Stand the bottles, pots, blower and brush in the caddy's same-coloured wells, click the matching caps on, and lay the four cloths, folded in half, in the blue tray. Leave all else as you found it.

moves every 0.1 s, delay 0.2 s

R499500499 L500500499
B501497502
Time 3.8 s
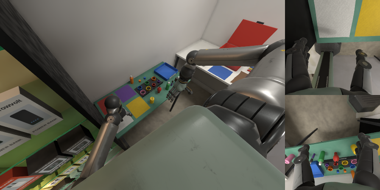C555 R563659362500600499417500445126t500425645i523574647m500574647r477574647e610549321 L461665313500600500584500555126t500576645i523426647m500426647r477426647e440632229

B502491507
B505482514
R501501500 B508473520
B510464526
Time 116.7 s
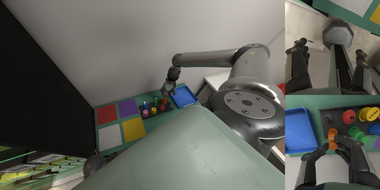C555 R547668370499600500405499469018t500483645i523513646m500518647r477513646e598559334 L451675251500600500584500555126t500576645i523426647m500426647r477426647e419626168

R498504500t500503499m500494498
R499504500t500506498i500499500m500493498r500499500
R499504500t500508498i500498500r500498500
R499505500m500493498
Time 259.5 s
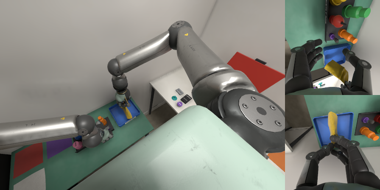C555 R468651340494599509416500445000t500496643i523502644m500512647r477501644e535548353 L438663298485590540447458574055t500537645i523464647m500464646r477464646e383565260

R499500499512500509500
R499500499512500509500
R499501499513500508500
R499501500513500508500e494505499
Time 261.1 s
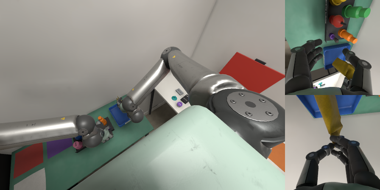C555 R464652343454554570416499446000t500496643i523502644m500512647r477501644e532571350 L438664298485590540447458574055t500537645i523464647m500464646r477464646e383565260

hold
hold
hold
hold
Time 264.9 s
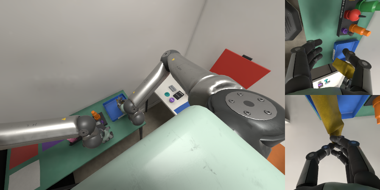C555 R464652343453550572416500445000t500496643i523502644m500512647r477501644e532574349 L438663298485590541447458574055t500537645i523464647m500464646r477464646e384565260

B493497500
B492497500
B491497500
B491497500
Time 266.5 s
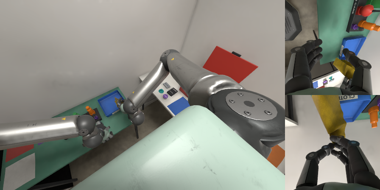C555 R464652343453550572416500445000t500496643i523502644m500512647r477501644e532574349 L438664298485590541447458574055t500537645i523464647m500464646r477464646e384565260

B493497500
B493497500
B493497500
B494498500
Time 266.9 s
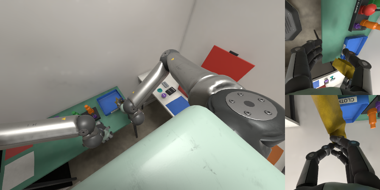C555 R464652343453550572416500445000t500496643i523502644m500512647r477501644e531574350 L438664298485590541447458574055t500537645i523464647m500464646r477464646e383565260

B495498500
B495499500
B496499500
B497499500
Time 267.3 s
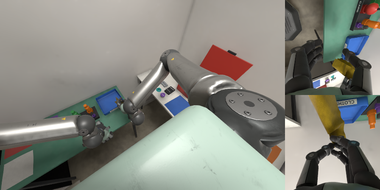C555 R464652343452550572416500445000t500496643i523502644m500512647r477501644e531574350 L438664298485590541447458574055t500537645i523464647m500464646r477464646e383565260

hold
hold
hold
hold
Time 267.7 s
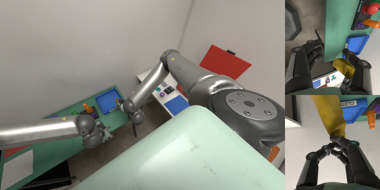C555 R464652343453550572416500445000t500496643i523502644m500512647r477501644e531574350 L438664298485590541447458574055t500537645i523464647m500464646r477464646e383565260

hold
hold
hold
hold
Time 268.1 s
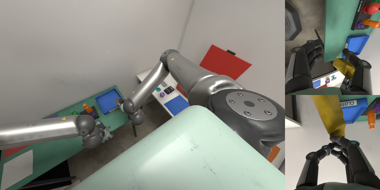C555 R464652343453550572416500445000t500496643i523502644m500512647r477501644e531574349 L438664298485590541447458574055t500537645i523464647m500464646r477464646e383565260

hold
hold
hold
hold
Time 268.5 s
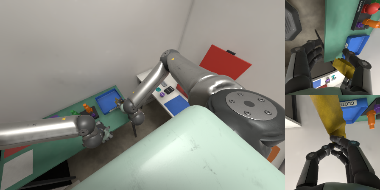C555 R464652343453550572416500445000t500496643i523502644m500512647r477501644e531574349 L438664298485590541447458574055t500537645i523464647m500464646r477464646e383565260

hold
hold
hold
hold
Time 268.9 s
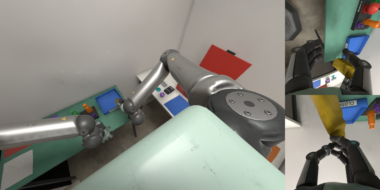C555 R464652343453550572416500445000t500496643i523502644m500512647r477501644e531574349 L438664298485590541447458574055t500537645i523464647m500464646r477464646e383565260

hold
hold
hold
hold
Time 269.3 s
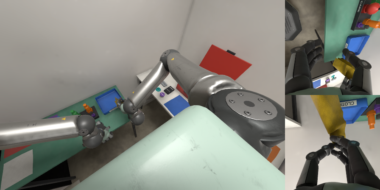C555 R464652343453550572416500445000t500496643i523502644m500512648r477501644e531574349 L438664298485590541447458574055t500537645i523464647m500464646r477464646e383565260

hold
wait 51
R501499498499499499500
R502499498497498497500
R502499498495496495500
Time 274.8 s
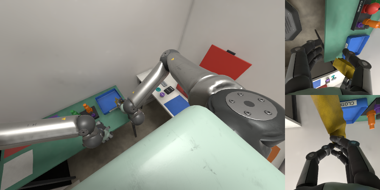C555 R464652343453550572416500445000t500496643i523502644m500512648r477501644e531574349 L438664298485590541447458574055t500537645i523464647m500464646r477464646e383565260

R503499498494495494500
R505498501494495492500e450423491
R507499502493496491500e493441500
R507498500492496492500e534469510
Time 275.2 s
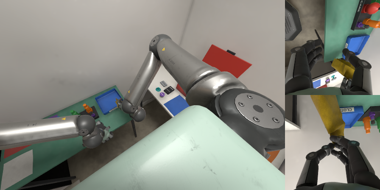C555 R465653343452559565420502440000t500496643i523502644m500513648r477501644e518558349 L438664298485590541447458574055t500537645i523464647m500464646r477464646e383565260

R507497500491494492500e540479511
R506497501491493492500e530476504
R504497500491492491500e527482503
R504498500490492490500e530488503
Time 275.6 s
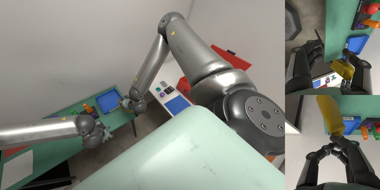C555 R468653344456571555425504434000t500496643i523502644m500513648r477501644e525541351 L438664298485590541447458574055t500537645i523464647m500464646r477464646e383566260

R505499500490493490500e530495503
R506499501490493490500e526498502
R507499501491493490500e522502502
R506499501491493490500e517502501
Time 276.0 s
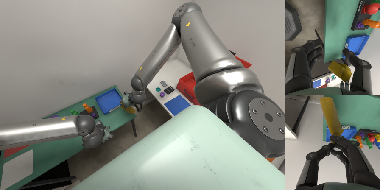C555 R471653344462584538434504425000t500496643i523502644m500513648r477501644e537535353 L438664298485590541447458574055t500537645i523464647m500464646r477464646e383566260

R506500500491493490500e513504501
R506500499491493491500e511507501
R508500498491492491500e510508501
R513503496493492490500e507509501
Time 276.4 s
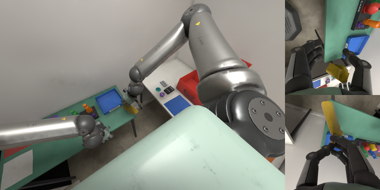C555 R473653344472593522443502418000t500496643i523502644m500513648r477501644e545536353 L438664298485590541447458574055t500537645i523464647m500464646r477464646e383566260

R519506493495490491500e510514501
R523508489496489491500e512518501
R525509488497488491500e512522501
R525510487497488491500e508515500
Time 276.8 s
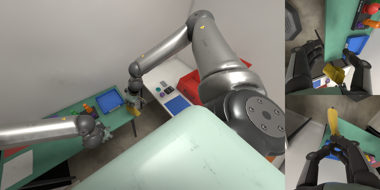C555 R480655342483598509455501411000t500496643i523502644m500513648r477501644e550540353 L438664298485590541447458574055t500537645i523464647m500464646r477464646e383565260

R525511487497488491500
R523512488497489492500
R518513491498491494500
R514517492498494496500e500514500 Le499500498
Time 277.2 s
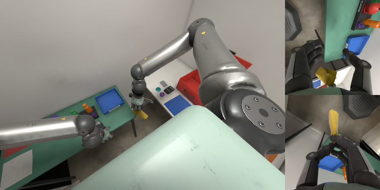C555 R491659336495600503472501404000t500497642i523502644m500513648r477501644e553546353 L438663298485590541447458574055t500537645i523464647m500464646r477464646e383565260

R510519495499497498500e503521499
R508521497
R506522498
R505522498
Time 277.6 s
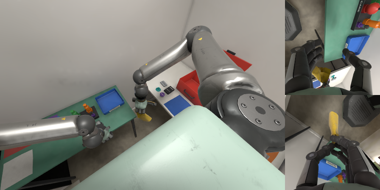C555 R497668334500600500480500402000t500497642i523502644m500513648r477501644e554552353 L438663298485590541447458574055t500537645i523464647m500464646r477464646e383565260

R504522497
R504521498
R503516498
R503511498e501510498
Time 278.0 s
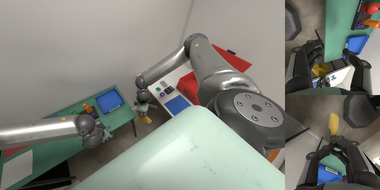C555 R499676333500600500480500402000t500497642i523502644m500513648r477501644e555559353 L438663298485590541447458574055t500537645i523464647m500464646r477464646e383565260

R501505499e501508498
hold
hold
hold
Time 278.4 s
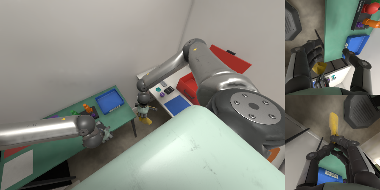C555 R500682333500600500480500402000t500497642i523502644m500513648r477501644e555563352 L438664298485590541447458574055t500537645i523464647m500464646r477464646e383566260

hold
hold
hold
hold
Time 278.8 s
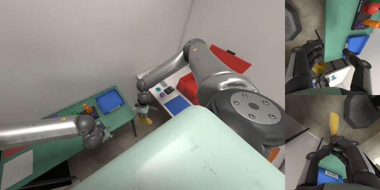C555 R500682333500600500480500402000t500497642i523502644m500513648r477501644e555563352 L438664298485590541447458574055t500537645i523464647m500464646r477464646e383566260

hold
hold
hold
hold
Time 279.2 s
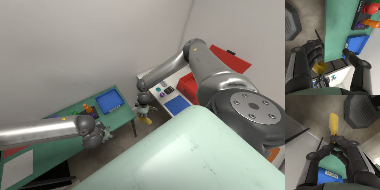C555 R500682333500600500480500402000t500497642i523502644m500513648r477501644e555563352 L438664298485590541447458574055t500537645i523464647m500464646r477464646e383566260

hold
R501505497
R501511496
R501513495
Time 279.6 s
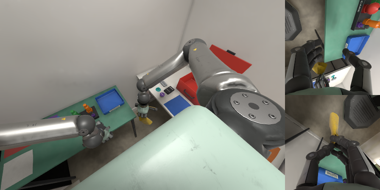C555 R500682333500600500480500402000t500497642i523502644m500513648r477501644e555563352 L438664298485590541447458574055t500537645i523464647m500464646r477464646e383566260

R500512495
R498510494
R495506493
R492502493
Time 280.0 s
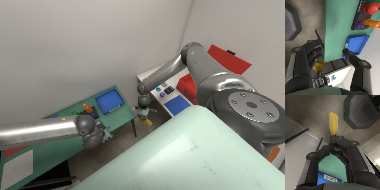C555 R500688331500600500480500402000t500497642i523502644m500513648r477501644e554567352 L438664298485590541447458574055t500537645i523464647m500464646r477464646e383566260

R492500493
R492499493
R492499493
R492500493
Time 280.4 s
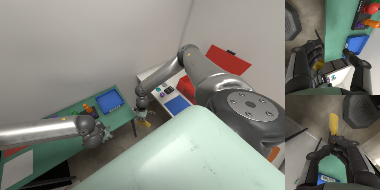C555 R497690329500600500480500402000t500497642i523502644m500513648r477501644e551569351 L438664298485590541447458574055t500537645i523464647m500464646r477464646e383566260

R492500493
R492499494
R493499494
R496500496
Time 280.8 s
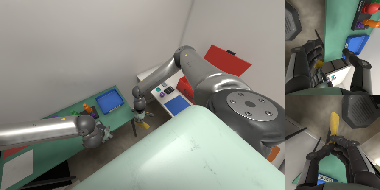C555 R494690326500600500480500402000t500497642i523502644m500513648r477501644e547571351 L438664298485590541447458574055t500537645i523464647m500464646r477464646e383566260

hold
R500499499
hold
hold
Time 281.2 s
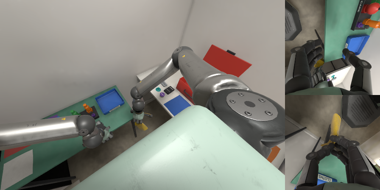C555 R492690326500600500480500402000t500497642i523502644m500513648r477501644e545571351 L438664298485590541447458574055t500537645i523464647m500464646r477464646e383566260

hold
hold
hold
hold
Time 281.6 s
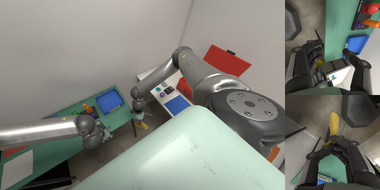C555 R492690325500600500480500402000t500497642i523502644m500513648r477501644e545571351 L438664298485590541447458574055t500537645i523464647m500464646r477464646e383566260

hold
hold
hold
hold
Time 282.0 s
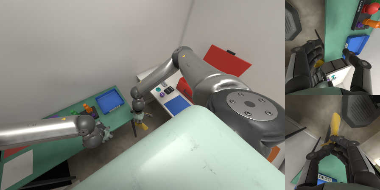C555 R492690325500600500480500402000t500497642i523502644m500513648r477501644e545571351 L438664298485590541447458574055t500537645i523464647m500464646r477464646e383566260

hold
hold
hold
hold
hold
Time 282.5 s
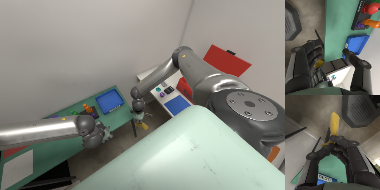C555 R492690325500600500480500402000t500497642i523502644m500513648r477501644e545571351 L438664298485590541447458574055t500537645i523464647m500464646r477464646e383566260

hold
hold
hold
R498500502500494500500
R495501505500487500500e490495501
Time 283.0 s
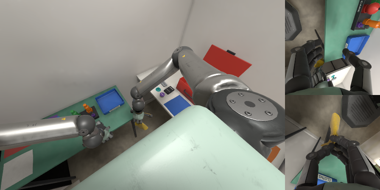C555 R492690325500600500480500402000t500497642i523502644m500513648r477501644e545571351 L438664298485590541447458574055t500537645i523464647m500464646r477464646e383566260

R494501507500484500500
R493501507501484500500
R493501506501484500500
R492501505500485500500
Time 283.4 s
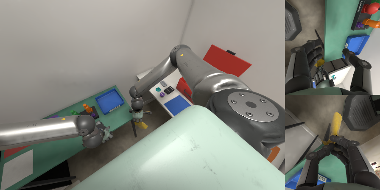C555 R490691328500600500498500400000t500497642i523502644m500513648r477501644e542570351 L438664298485590541447458574055t500537645i523464647m500464646r477464646e383566260

R491501504500488500500
R490501504500493500500
R489501503500495500500
R488502503500496500500
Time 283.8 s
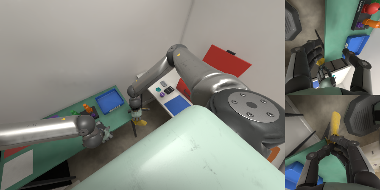C555 R486691331500600500518500402000t500497642i523502644m500513648r477501644e538569351 L438664298485590541447458574055t500537645i523464647m500464646r477464646e383566260

R489502502500496500500
R489501502501496500500
R489501503501496500500
R488502502500496500500
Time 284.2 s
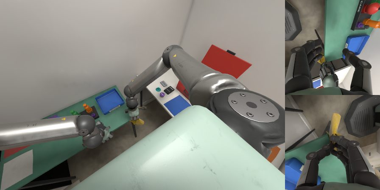C555 R482693332500600500524500403000t500497642i523502644m500513648r477501644e534570351 L438664298485590541447458574055t500537645i523464647m500464646r477464646e383566260

R489502502500496500500
R490501502500496500500
hold
hold
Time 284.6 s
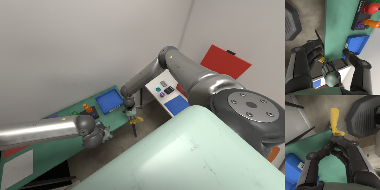C555 R477694334500600500530500405000t500497642i523502644m500513648r477501644e529570350 L438664298485590541447458574055t500537645i523464647m500464646r477464646e383566260

R500499499
hold
hold
hold
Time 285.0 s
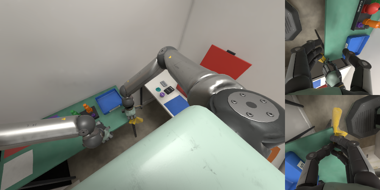C555 R476694334500600500531500405000t500497642i523502644m500513648r477501644e528570350 L438664298485590541447458574055t500537645i523464647m500464646r477464646e383566260

hold
hold
hold
hold
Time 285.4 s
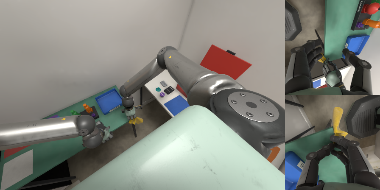C555 R476694334500600500531500405000t500497642i523502644m500513648r477501644e528570350 L438664298485590541447458574055t500537645i523464647m500464646r477464646e383566260

hold
hold
hold
hold
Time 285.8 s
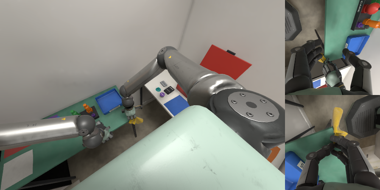C555 R476694334500600500531500405000t500497642i523502644m500513648r477501644e528570350 L438664298485590541447458574055t500537645i523464647m500464646r477464646e383566260

hold
R495499502500499500500 L496500495501500500500
R489499505500497500500 L490501491502500500500
R484498508500495500500e493505497 L483503486503499501500
R482497509501495500500e491506496 L477504481503499501500
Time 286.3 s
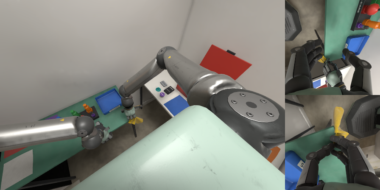C555 R474694335500600500532500405000t500497642i523502644m500513648r477501644e527570349 L437664297485590541447457573055t500537645i523464647m500464646r477464646e382566259

R482497509500495500500 L474505478504500500500
R481497509500495500500 L472505477505500500500
R480498508501494500500 L471506476505499501500e470504433
R479498506501494500500 L471505476505499501500e473505424
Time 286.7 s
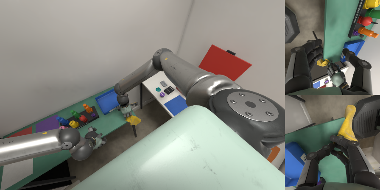C555 R466693339500600500539500408000t500497642i523502644m500513648r477501644e522572348 L427666289483587546447453571055t500537645i523464647m500464646r477464646e373566246

R478499503500494500500 L470505476505500501500e481503423
R478499500500494501500 L471504478505500500500e490502430
R477500496500495501500 L474504480505500500500e497504440
R477501493500495500500 L478503484505500501500e501504453
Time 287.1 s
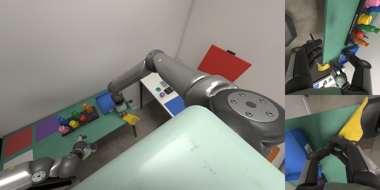C555 R457693342500600500547500412000t500497642i523502644m500513648r477501644e515572346 L414669280482584551447448567055t500537645i523464647m500464646r477464646e363568216

R477502490500495500500 L484502489504500501500e502503467
R477502489500495500500 L490501492e502501479
R478501487500496500500 L496500496e502502490
R478501486500497501500 L500500499501500501500e500501498
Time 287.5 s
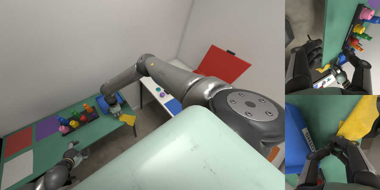C555 R446693339500600500554500416000t500497642i523502644m500513648r477501644e505573341 L405670273481581555446444563055t500537645i523464647m500464646r477464646e362569195

R480501485500498502500
R480500485499499502500
R480500484499500502500
R480500483
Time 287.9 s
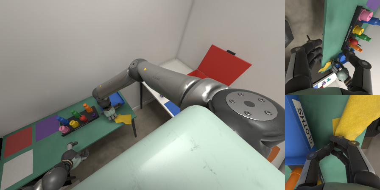C555 R437694333499600499558500418000t500497642i523502644m500513648r477501644e497575335 L404671273480581556447443563055t500537645i523464647m500464646r477464646e363569192

R481499484499500502500
R482499485
R487500488499500501500
R491500491
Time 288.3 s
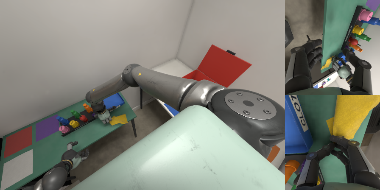C555 R428694326497600498558500418000t500497642i523502644m500513648r477501644e491577329 L404671273480581556447443563055t500537645i523464647m500464646r477464646e363569193

R496499495500500501500
hold
hold
hold
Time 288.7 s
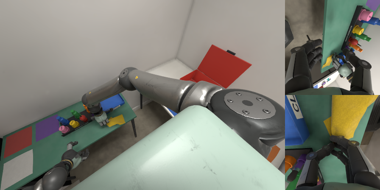C555 R424695323496600497558500418000t500497642i523502644m500513648r477501644e487578325 L404671273480581556447443563055t500537645i523464647m500464646r477464646e363569193

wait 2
R502499501 L502499500
hold
R502499501
hold
